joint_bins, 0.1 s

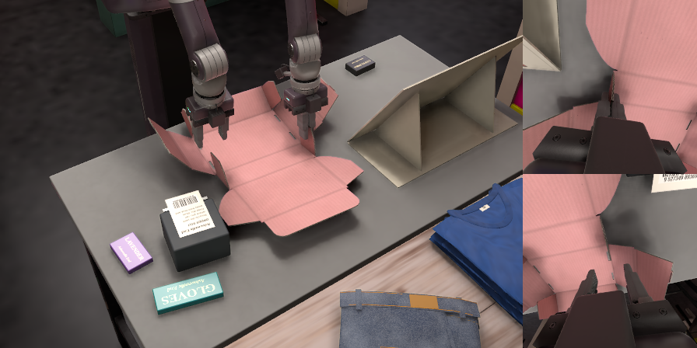R joints -9 53 21 73 1 41 7, 493 -117 119, -13 0 -99, 2 -100 0, 50. L joints -8 57 25 76 1 12 9, 521 122 58, 16 -3 -99, 2 -100 3, 6. Torso joints 802. Base. Camera 1474 -463 1029, -64 31 -71, 45 90 -1

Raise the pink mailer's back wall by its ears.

128 128 128 128 128 128 128 135 128 120 138 138 109 102 146 0 128 128 128 128
